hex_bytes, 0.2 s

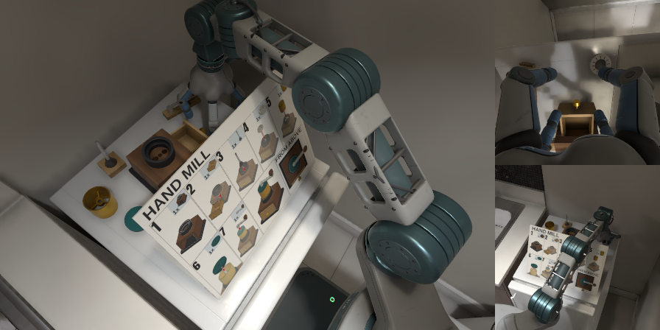R -61 625 506, -2 100 -3, 8 -3 -100, 102, tips 0 -60 157, 61 0 158, 0 61 158, -61 0 158. Base. Camera 696, 4 87 49, 100 -5 0

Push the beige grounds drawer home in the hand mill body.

82B7CC8C57DA7ED7FE6F280082F8007A98008008007AC800857800800800800800
